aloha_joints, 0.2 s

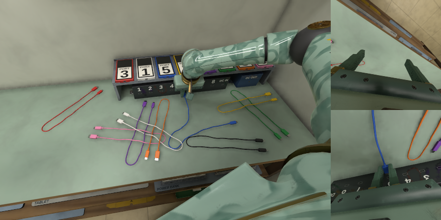R joints 91 56 -110 97 87 -71 90, 518 -348 868, 24 -9 -97, 35 94 0, 15. L joints 48 75 -42 124 103 -104 76, 425 361 986, 26 1 -97, 0 100 1, 110. Torso joints 339. Base. Head -29 52. Camera 132 -36 1369, 54 -30 -78, -48 -88 0
[0.837, 1.309, -0.727, 2.172, 1.795, -1.815, 1.333, 1.00, 1.590, 0.984, -1.919, 1.698, 1.525, -1.232, 1.569, 0.13, 0.339, 0.000, 0.000, 0.000, -0.501, 0.900]

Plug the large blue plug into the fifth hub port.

[0.836, 1.309, -0.727, 2.172, 1.795, -1.815, 1.333, 1.00, 1.589, 0.981, -1.918, 1.692, 1.527, -1.231, 1.567, 0.00, 0.339, 0.000, 0.000, 0.000, -0.499, 0.901]
